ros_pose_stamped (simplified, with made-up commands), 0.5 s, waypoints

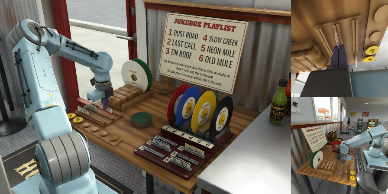R 473 314 62, 1 -1 -100, -100 0 -1, 0. Base. Camera -250 -561 647, 67 60 -44, 65 -76 -3
pose: {position: {x: 0.4726, y: 0.3143, z: 0.0622}, orientation: {x: 0.707, y: -0.707, z: 0.004, w: 0.000}}
gripper: {position: 0.0002}
base: {forward: 0.0000, left: 0.0000, turn_left: 0.000}

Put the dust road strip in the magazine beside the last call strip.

pose: {position: {x: 0.4708, y: 0.1571, z: 0.0770}, orientation: {x: 0.707, y: -0.707, z: 0.003, w: 0.004}}
gripper: {position: 0.0000}
base: {forward: 0.0000, left: -0.0002, turn_left: 0.000}
